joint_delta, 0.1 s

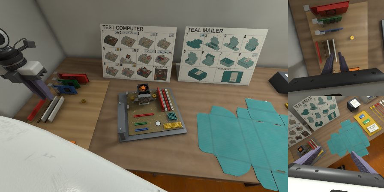R joints 120 57 -69 126 -72 107 -85, 369 -219 389, 42 3 -91, -34 -92 -19, 128. L joints 109 107 -106 108 86 -94 23, 284 552 120, 0 -1 -100, 36 -93 1, 21. Torso joints 385. Base. Camera 140 31 530, 59 26 -77, 40 -92 0

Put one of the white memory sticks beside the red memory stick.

L472501463492484564495500 B500500500
